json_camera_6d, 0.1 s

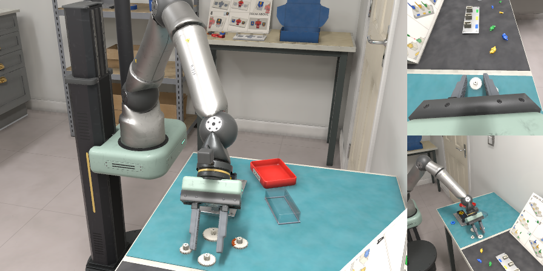R 5 200 783, -11 94 -32, -99 -6 15, 37. Camera 1340, 0 -91 -41
{"arm": {"position": [0.005, 0.200, 0.783], "rotation": [-0.118, -0.328, -0.937, -0.987, -0.065, 0.147], "gripper": 0.037}}

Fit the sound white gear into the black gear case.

{"arm": {"position": [0.006, 0.209, 0.787], "rotation": [-0.117, -0.328, -0.937, -0.987, -0.065, 0.146], "gripper": 0.025}}
